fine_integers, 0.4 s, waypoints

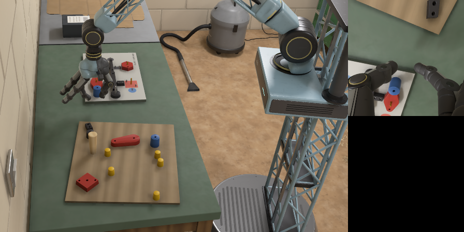R 814 20 944, -1 0 -100, 93 38 -1, 32, tips 0 -29 176, 30 125 157, 0 27 178, -30 123 158. Base. Camera 540 1535 2031, -3 -79 -61, -100 -3 9
81441,2045,94436,-17460,-26033,92,3241,0,-2888,17620,3034,12471,15703,0,2682,17846,-3034,12328,15834,0,0,0

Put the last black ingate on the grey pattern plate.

81961,14310,92165,-16374,-26791,43,3242,0,-2906,17615,3034,12473,15721,0,2625,17840,-3034,12508,15686,20,0,4
